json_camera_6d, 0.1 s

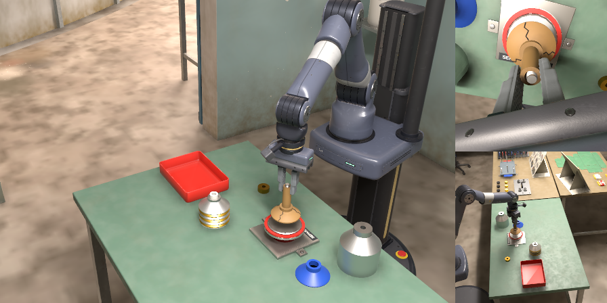R 156 94 1441, 0 86 51, -87 -25 43, 22. Camera 990, 0 -86 -52
{"arm": {"position": [0.156, 0.094, 1.441], "rotation": [-0.496, 0.445, -0.746, -0.869, -0.255, 0.425], "gripper": 0.022}}

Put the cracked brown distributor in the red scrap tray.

{"arm": {"position": [0.156, 0.058, 1.419], "rotation": [-0.496, 0.444, -0.746, -0.868, -0.254, 0.426], "gripper": 0.018}}
